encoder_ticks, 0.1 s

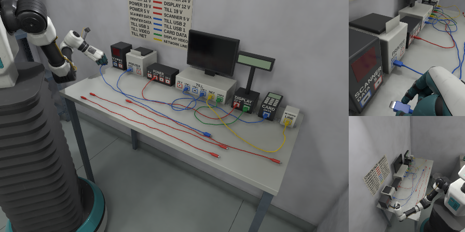R joints 21 7 79 -41 -105 135, 451 -426 72, 34 -36 -87, -72 -69 0, 6, tips 16 31 124, 16 58 126, 7 45 64, -10 43 57, -22 42 51. Torso joints 433. Base. Camera -1010 -375 695, 76 -27 -59, -32 -95 3
2286,2124,2946,1583,853,3580,6,16,31,124,16,58,126,7,45,64,-10,43,57,-22,42,51,433,0,0,2048

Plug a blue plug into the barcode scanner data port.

2339,2129,2869,1593,824,3637,0,17,40,122,17,50,124,7,45,64,-10,43,56,-21,41,52,433,0,0,2048
